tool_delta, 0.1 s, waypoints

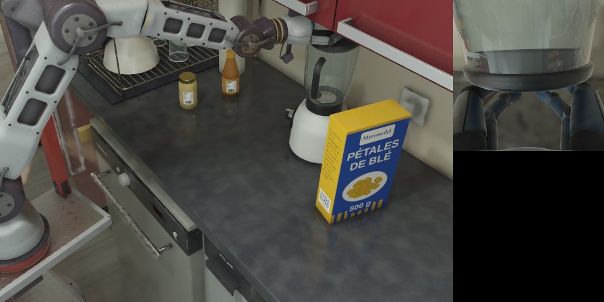R 267 568 1178, 91 5 41, -41 -1 91, 46, tips 18 -30 147, 18 31 147, -18 19 145, -18 -19 145. Base. Camera 1877, 0 64 77, 100 0 0

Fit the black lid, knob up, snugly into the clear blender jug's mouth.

R509500503500503500486t500508498i500486497m500500500r500500500 B501500500
